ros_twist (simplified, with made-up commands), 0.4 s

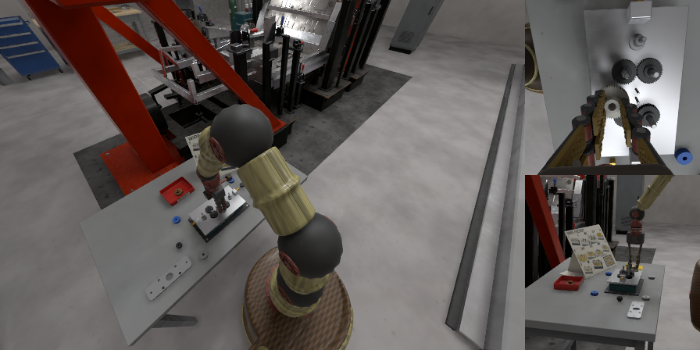R 511 -2 124, 0 0 -100, 100 7 0, 19. Base. Camera 34 141 923, 47 -42 -77, -66 -75 0

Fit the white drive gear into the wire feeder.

twist: {linear: {x: 0.002, y: -0.002, z: -0.024}, angular: {x: 0.00, y: 0.00, z: 0.00}}
gripper: {position: 0.012}
cmd_vel: {linear: {x: 0.000, y: 0.000}, angular: {z: 0.000}}
